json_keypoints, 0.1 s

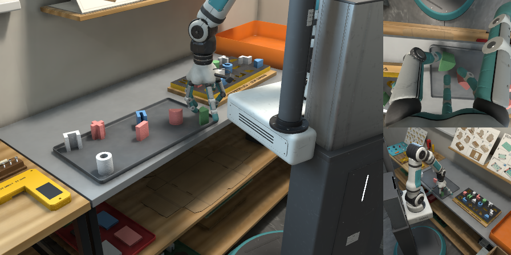R 339 189 847, 0 0 -100, 48 88 0, 48, tips 0 -32 147, 109 -35 133, 19 26 146, -19 26 147, -113 -37 129. Base. Camera -677 764 1410, 78 -41 -48, -47 -88 -2
{"arm": {"points": [339.4, 189.3, 967.4, 322.6, 159.3, 847.5, 355.1, 218.9, 847.3], "thumb": [0.0, -32.1, 146.6], "index": [109.2, -35.2, 132.6], "middle": [18.9, 25.6, 146.3], "ring": [-18.7, 25.8, 146.7], "little": [-112.6, -36.7, 129.1]}, "base": [0.0, 0.0, 0.000]}

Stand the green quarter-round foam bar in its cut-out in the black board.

{"arm": {"points": [339.6, 189.1, 956.2, 322.9, 158.9, 836.3, 355.3, 219.0, 836.1], "thumb": [0.0, -32.2, 146.6], "index": [112.4, -36.2, 129.4], "middle": [18.9, 25.7, 146.3], "ring": [-19.5, 26.8, 146.6], "little": [-112.9, -36.7, 128.9]}, "base": [0.1, -0.1, 0.000]}
